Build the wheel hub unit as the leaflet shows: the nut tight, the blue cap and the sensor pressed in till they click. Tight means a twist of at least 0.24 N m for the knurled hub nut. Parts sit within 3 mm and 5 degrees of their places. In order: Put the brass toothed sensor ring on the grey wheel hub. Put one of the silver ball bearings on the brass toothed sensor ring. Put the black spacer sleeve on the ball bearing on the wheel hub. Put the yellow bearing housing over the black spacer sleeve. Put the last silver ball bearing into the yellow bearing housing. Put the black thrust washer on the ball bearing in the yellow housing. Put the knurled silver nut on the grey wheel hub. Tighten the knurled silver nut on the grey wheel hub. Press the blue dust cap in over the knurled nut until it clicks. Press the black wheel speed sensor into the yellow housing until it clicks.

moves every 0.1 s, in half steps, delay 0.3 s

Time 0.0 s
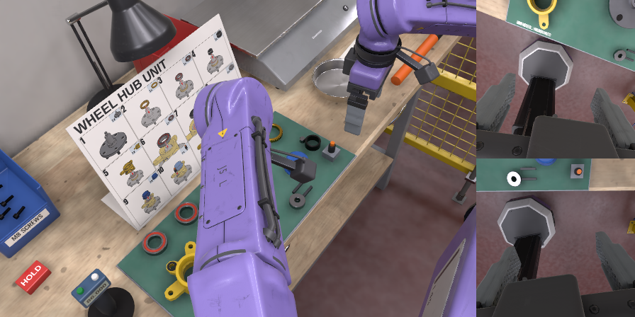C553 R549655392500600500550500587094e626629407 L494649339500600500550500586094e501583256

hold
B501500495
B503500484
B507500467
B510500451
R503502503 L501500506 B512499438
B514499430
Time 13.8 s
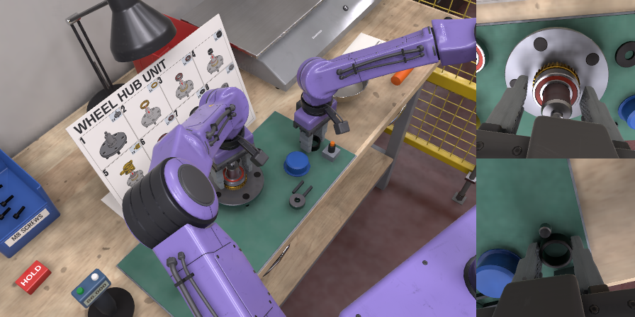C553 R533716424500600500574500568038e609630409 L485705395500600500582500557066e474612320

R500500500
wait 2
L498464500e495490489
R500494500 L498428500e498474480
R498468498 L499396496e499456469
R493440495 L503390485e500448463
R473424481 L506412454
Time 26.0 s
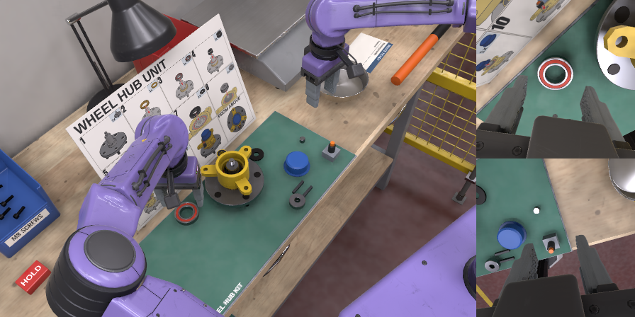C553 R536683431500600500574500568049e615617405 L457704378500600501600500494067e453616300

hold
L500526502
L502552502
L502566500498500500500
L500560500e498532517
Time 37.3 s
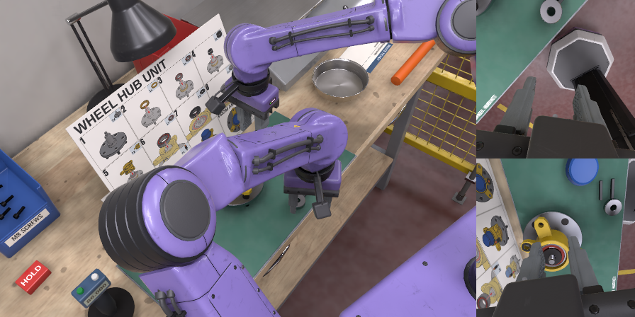C553 R500677405499600500578501438031e579605389 L522689363500600500599500484048e475593305

R601448568e585484514 L488556568502530502500
R601450568e583490513 L491536545
R597450567e576492510 L497518523502510502500
R589456560e567496506
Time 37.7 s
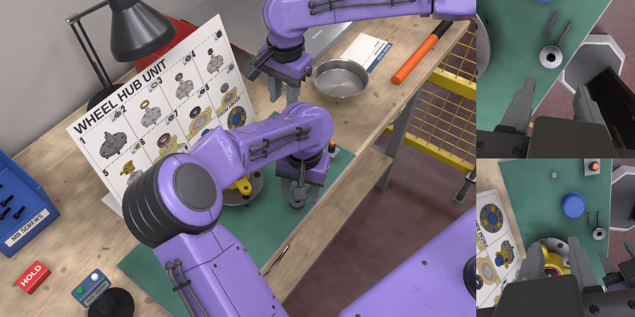C553 R516668417499600500579501438031e594600393 L520701378500600499593499464048e475606317

R575462551e554498503
R550476532
R524488517
hold
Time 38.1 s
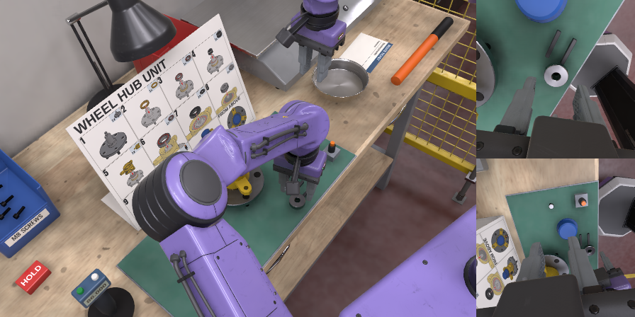C553 R532660428499600500579501438031e608599395 L520704382500600500591500458048e476611322

hold
hold
hold
L502528500
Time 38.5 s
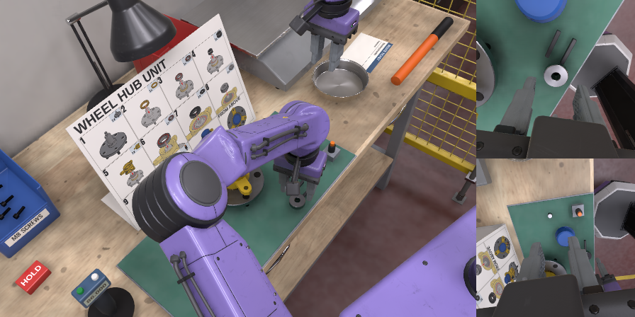C553 R536658431499600500579501438031e612599395 L520704382500600500591500458048e476611321

L502556502
L500574502
L500566500
L500544500
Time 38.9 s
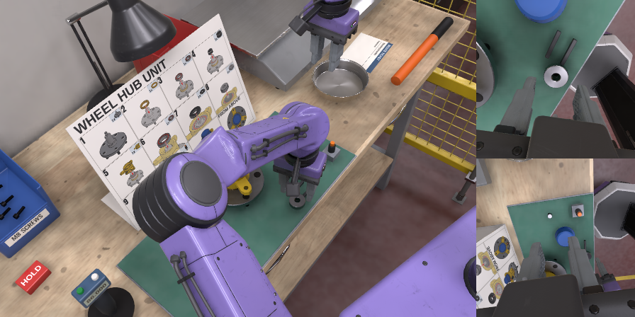C553 R536658431500600500579500438031e612599395 L520706382500600500591500458048e476611322

hold
hold
L500500498500500498460
L500500498500500498460
